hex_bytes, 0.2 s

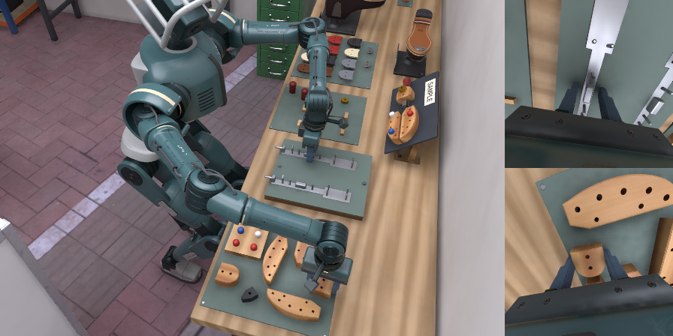R 170 1037 541, 0 100 0, -94 0 34, 52. L 180 1026 990, 0 100 -1, -28 -1 -96, 37. Base. Camera 1058, 0 74 67, 100 1 0

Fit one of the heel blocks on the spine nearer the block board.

8018006F58008008009E5801803740800800800AAA800800800
